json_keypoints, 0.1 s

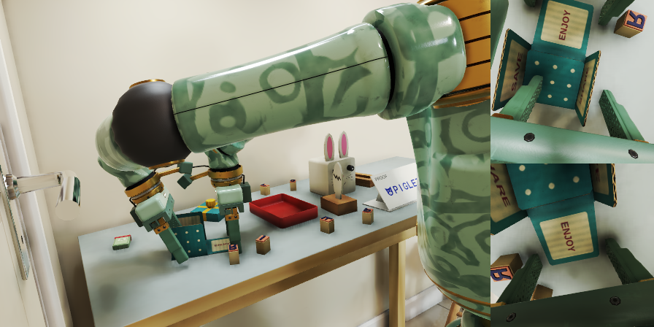R 491 117 12, -1 -1 -100, 65 -76 0, 82. L 553 205 23, -29 -25 -93, -65 76 0, 74. Base. Camera 82 654 313, 55 -81 -21, -84 -54 -9
{"right": {"points": [492.1, 118.1, 132.1, 457.5, 155.5, 12.1, 524.2, 78.5, 12.1]}, "left": {"points": [587.6, 234.7, 133.6, 522.6, 240.3, 22.5, 583.9, 169.3, 22.6]}, "base": [0.0, 0.0, 0.000]}

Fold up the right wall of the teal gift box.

{"right": {"points": [493.7, 118.5, 127.6, 464.6, 148.1, 7.8, 518.2, 86.2, 7.5]}, "left": {"points": [588.3, 234.7, 132.2, 522.8, 240.6, 21.4, 584.1, 169.6, 21.1]}, "base": [0.0, 0.2, 0.000]}
